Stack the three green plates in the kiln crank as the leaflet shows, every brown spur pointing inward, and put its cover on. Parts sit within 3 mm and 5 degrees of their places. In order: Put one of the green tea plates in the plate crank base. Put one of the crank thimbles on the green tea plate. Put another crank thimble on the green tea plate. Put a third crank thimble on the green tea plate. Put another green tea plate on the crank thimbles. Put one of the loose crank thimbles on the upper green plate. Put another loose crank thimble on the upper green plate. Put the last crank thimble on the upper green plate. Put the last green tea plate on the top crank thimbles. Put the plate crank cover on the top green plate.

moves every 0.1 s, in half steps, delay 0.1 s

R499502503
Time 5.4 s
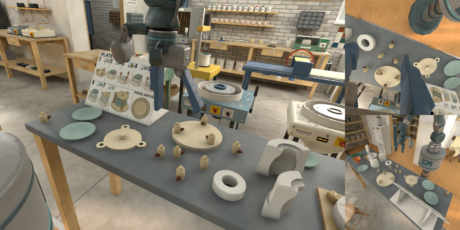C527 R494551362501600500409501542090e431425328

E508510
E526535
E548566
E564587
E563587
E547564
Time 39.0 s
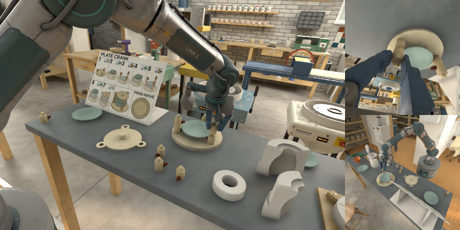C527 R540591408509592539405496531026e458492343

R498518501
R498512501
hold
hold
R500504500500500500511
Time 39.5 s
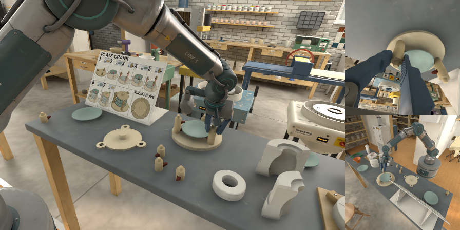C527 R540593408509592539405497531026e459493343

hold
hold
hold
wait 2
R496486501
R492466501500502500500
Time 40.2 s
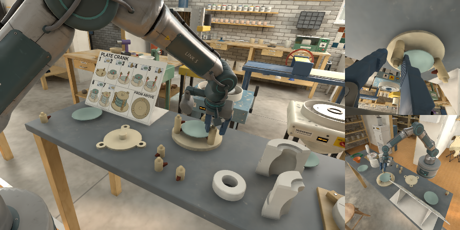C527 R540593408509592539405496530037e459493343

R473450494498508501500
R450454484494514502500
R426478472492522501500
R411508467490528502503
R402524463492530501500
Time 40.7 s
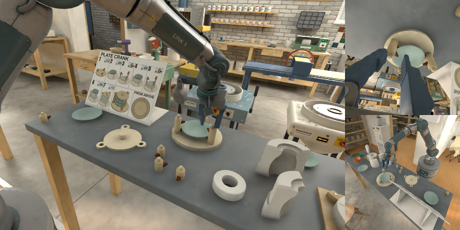C527 R532584405512593536408497540037e449484340

R402526463494528501500
R403526461495526499500
R403526465496524498500
R404526465499522498500
R407524466500520497500
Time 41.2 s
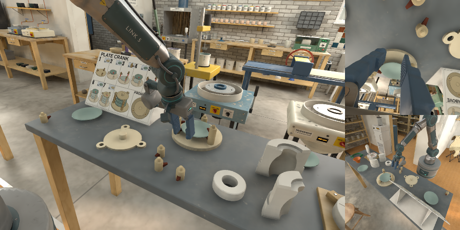C527 R507590395521594527421500561040e432474334

R420520470503516497500
R439516480503512497500
R465512489
R486508497499502501500
R497504503
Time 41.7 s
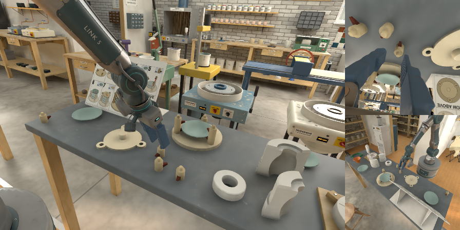C527 R489595388527593527429500571040e420469329

R499502504
R497502503500500500500
hold
hold
R500502503
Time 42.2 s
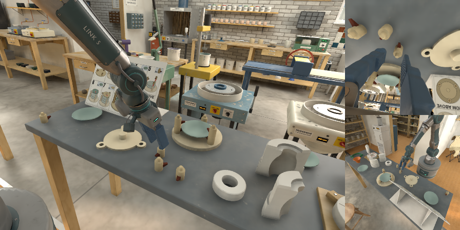C527 R489595388526593526430500571040e420469329

hold
hold
hold
R499504504
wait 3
R504522510
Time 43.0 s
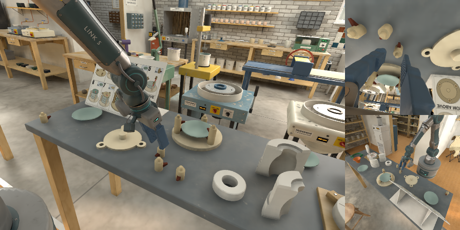C527 R489595388526593526429500571040e420469329

R510542516
R513556518
R511552517
R507542513
R506528508
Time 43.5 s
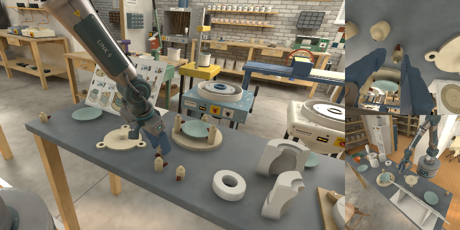C527 R492604391526593526429500571040e428473336

R501514504
R500506503
hold
R497502503500500500460
hold
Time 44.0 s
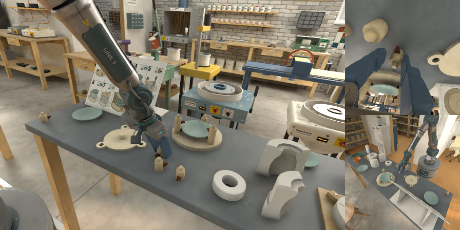C527 R493608392526593526429500571040e430475338

hold
hold
hold
hold
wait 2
R500474503
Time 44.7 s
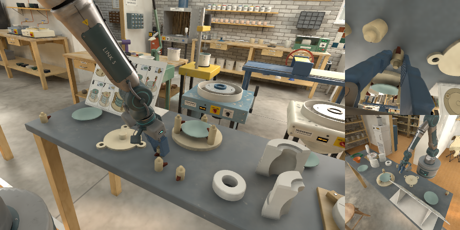C527 R493608392526593527429500571026e430474338

R500442503
R500414503
R503408508
R520418528497498503500
R541436549496496504500
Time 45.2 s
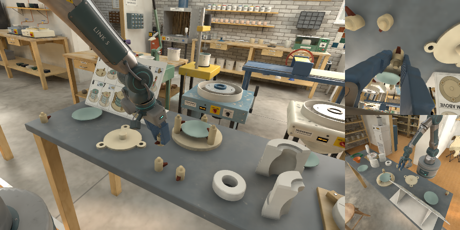C527 R493592393526593527429500571026e422470331

R560468571496494504500
R567492580499494504500
R571506585500494503500
R571508584500492503500
R570508585501492501500
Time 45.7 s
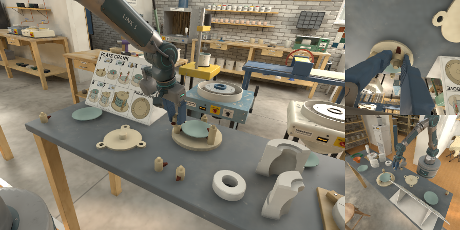C527 R507584409521595525426499568026e432476340

R571508584503492500500
R571506584504494499500
R570506585503492497500
R571506584505492496500
R570508582506492495500
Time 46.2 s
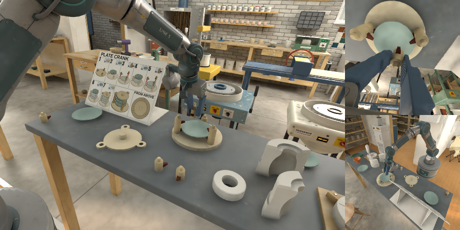C527 R526585430518595527422497562026e448491355

R559506571506494495500
R544504554506496495500
R524500532505498496500
hold
R500500503
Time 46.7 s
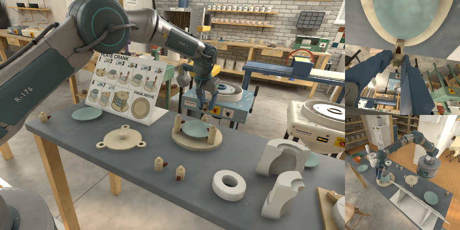C527 R540586446519593531419497559026e458506365

R497500500
hold
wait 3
R498498497
R496498495
hold
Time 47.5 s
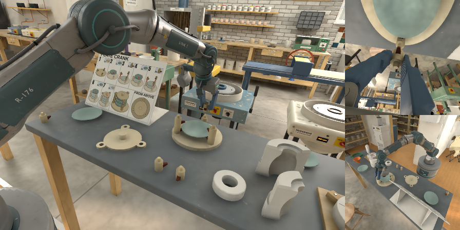C527 R540586446519593531419497559026e458507365

hold
hold
R496518501501498502500
R496534501
R497540500
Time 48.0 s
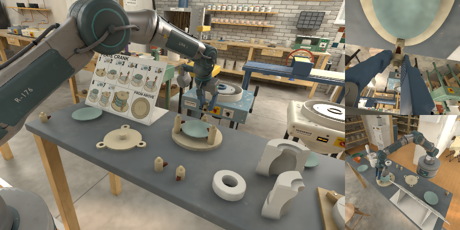C527 R539588446518593532418496558026e458506364

R497530500
R497522500
R497518500
hold
hold
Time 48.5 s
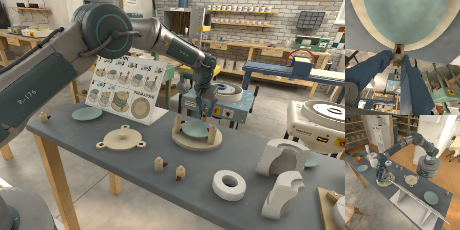C527 R540594446519593532419496558026e459509365

hold
R497504500498500501511
hold
hold
hold
hold
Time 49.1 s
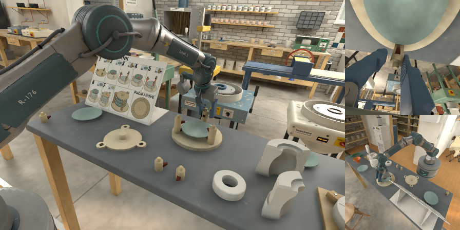C527 R539595446518593531418496558037e459509366

hold
R496480501
R494454502
R494422502
R494404502
R496390501
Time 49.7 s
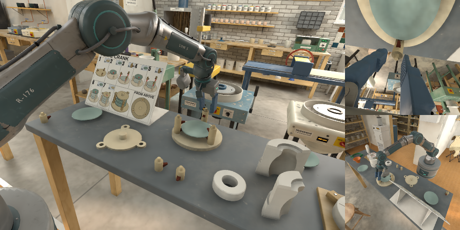C527 R539586446518593531419496558037e458507365

R492390499501500502500
R472400496499506506500
R446414490496514511500
R415450487494524515500
R396486484494530518500
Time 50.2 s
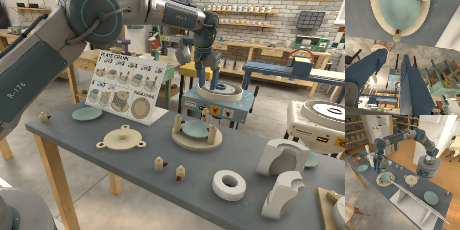C527 R534560446516594530421494562037e453500362

R386516482492530518500
R388528481492530517503
R388534483493528515500
R389532483493528512500
R389530484493526510500
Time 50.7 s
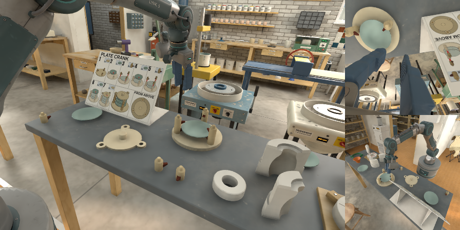C527 R507562441509597522442488580040e438487357

R390532484495526509500
R389534486496526507500
R389532490496524507500
R389532495497524507500
R391534499498524506500
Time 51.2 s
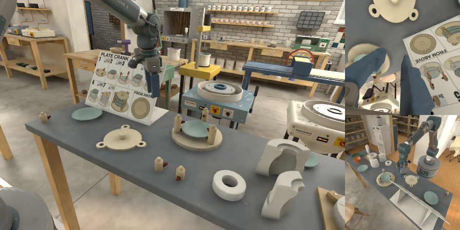C527 R479570438507598516463488592040e425478353

R391536503499524504500
R392534506499522504500
R392536511499522504500
R393536513501524504500
R392536517503524505500
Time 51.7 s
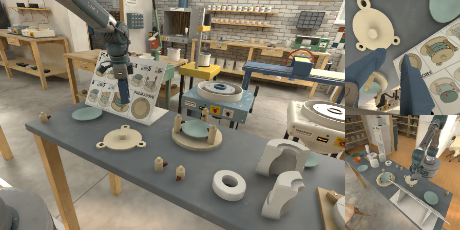C527 R451578438507599514483487598040e414475351

R393536520504522504500
R394538525504522504500
R397540527506522504500
R396538529508522504500
R395536528508522506500
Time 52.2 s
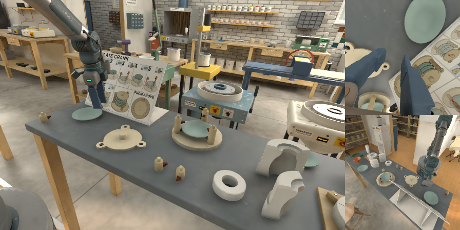C527 R424588444507598516504484599040e405476355

R396538528509522507500
R403542528507522507500
R433550520505516505500
R464554512503508503500
R489538505
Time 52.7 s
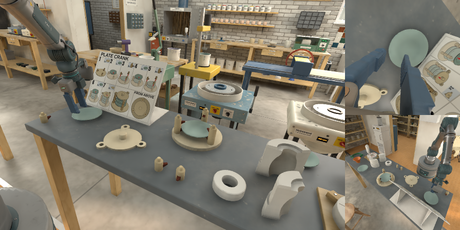C527 R400597450507598521523478595040e396479362

R496518501
hold
R501504502
hold
hold
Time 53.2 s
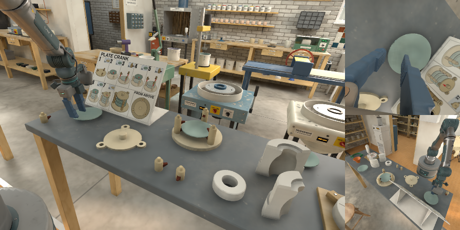C527 R399602450506597521524478594040e396480364

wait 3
R499504502
R499506502
hold
R501504502
hold
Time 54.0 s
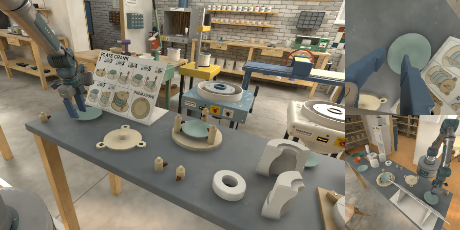C527 R399602451506597521524478594040e396481365

hold
R498526501
R498548501
R498552501500500500500
R499536502
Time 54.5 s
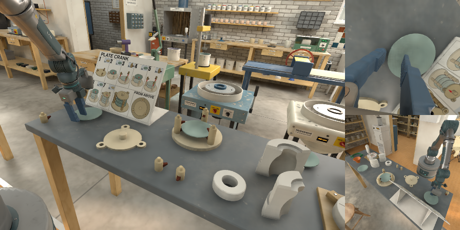C527 R399608450506598521524478594040e396482367

R501520502
R500514502
R500514502502500500460
R501512502502500499500
hold
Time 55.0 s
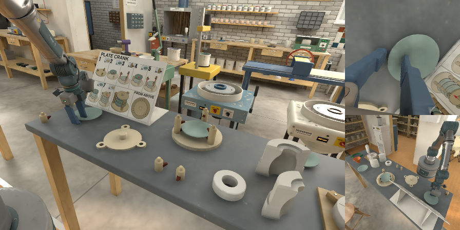C527 R399610450505598521524478595034e396484369

hold
R500512502
R500494500498500500500
R500474498502500500500
R498460500508500498500
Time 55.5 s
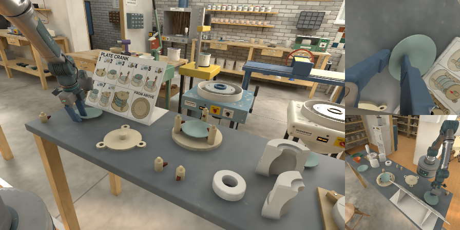C527 R399608451506597525524474594028e396482367

R499458504511500495500
R502456516515500494500
R506454525517500496500
R508460533517500496500
R512464540517502494500
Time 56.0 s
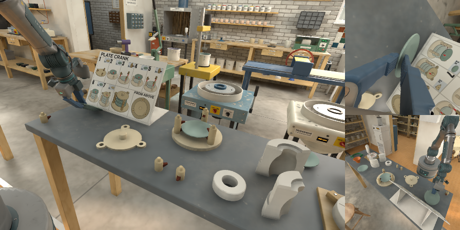C527 R400594454510591541522457588008e395476357

R510472541515502494500
R509480535512500497500
R504490522506500499500
R501498510
hold
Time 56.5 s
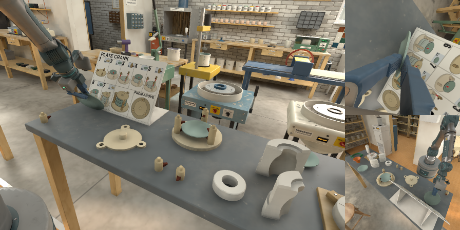C527 R402588462513585551521447582004e395475356

hold
R500474502502500500500
R502446500
R519430487504500499500
R543440473508500498500
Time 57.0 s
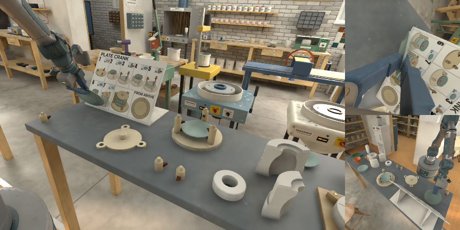C527 R403581462513585552521447582004e395474353

R569464455512502499500
R583488446516504498500
R590500442515504496500
R590502441515504496500
R590500441515508496500
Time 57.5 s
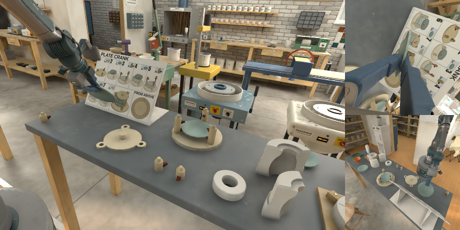C527 R422573449515577562521437574004e400468337

R592502442517510495500
R595500446517510493500
R599500449517510493500
R600498453517512493500
R603500455517512494500
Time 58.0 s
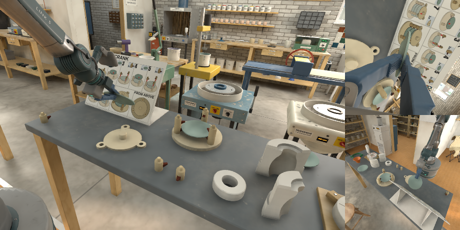C527 R446573434523566572524425562004e403466327

R605500460517512494500
R606500464517512494500
R606500469518512491500
R608500472518512490500
R610500478518510492500
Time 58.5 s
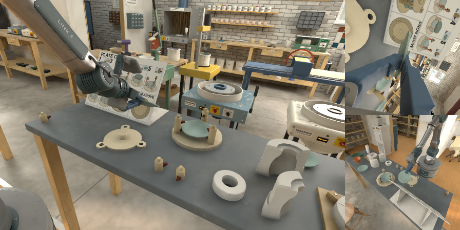C527 R473572424533553578524415547004e411467327

R612500481518510492500
R612500484519508489500
R611498486519508489500
R611498484521506487500
R611498483519504485500
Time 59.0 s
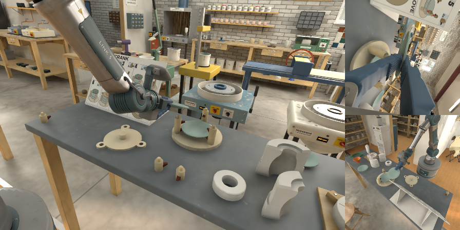C527 R502571418542536583520407530004e427472332

R610500485520504483500
R602502487520502483500
R571522489516502487500
R536540495
R509534500
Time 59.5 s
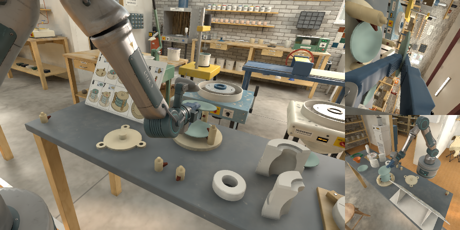C527 R526574415546518587508402515004e448483335

R501516502
hold
R498502501502500499500
hold
hold
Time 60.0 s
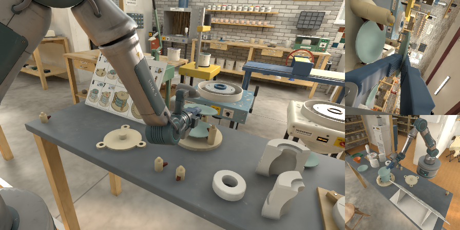C527 R527577415547517587508401515004e452486337

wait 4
R496500502
hold
hold
hold
R497518504500498500500
R496534505
